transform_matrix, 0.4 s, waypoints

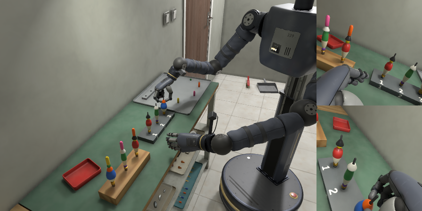R 605 -272 105, 9 21 -97, 97 -24 4, 8, tips 17 30 107, 18 62 108, 6 44 67, -10 41 60, -22 40 54. L 665 14 111, -30 -79 -54, -92 38 -4, 96, tips 15 12 123, 21 -106 124, 4 -106 125, -12 -107 122, -28 -104 102. Base. Camera 1077 660 755, -36 -76 -54, -89 46 -5
right matrix: 0.229 0.969 0.091 0.605 0.947 -0.243 0.210 -0.272 0.226 0.039 -0.973 0.105; gripper: 0.008; thumb: 0.017 0.030 0.107; index: 0.018 0.062 0.108; middle: 0.006 0.044 0.067; ring: -0.010 0.041 0.060; little: -0.022 0.040 0.054
left matrix: -0.234 -0.925 -0.300 0.665 -0.486 0.379 -0.787 0.014 0.842 -0.038 -0.538 0.111; gripper: 0.096; thumb: 0.015 0.012 0.123; index: 0.021 -0.106 0.124; middle: 0.004 -0.106 0.125; ring: -0.012 -0.107 0.122; little: -0.028 -0.104 0.102
base: 0.000 0.000 0.000

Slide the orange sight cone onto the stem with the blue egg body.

right matrix: 0.229 0.969 0.092 0.604 0.947 -0.244 0.209 -0.272 0.225 0.039 -0.974 0.105; gripper: 0.007; thumb: 0.018 0.030 0.107; index: 0.018 0.061 0.108; middle: 0.006 0.044 0.068; little: -0.022 0.040 0.055
left matrix: -0.234 -0.925 -0.300 0.665 -0.487 0.379 -0.787 0.014 0.842 -0.038 -0.539 0.111
